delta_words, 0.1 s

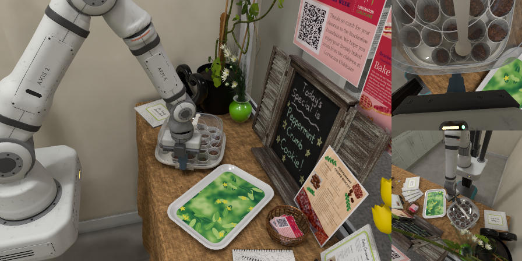R -39 668 749, 0 100 5, 99 0 -17, 0. Camera 702, 0 58 81, 100 0 0

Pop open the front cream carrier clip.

R left 1 down 5 near 2
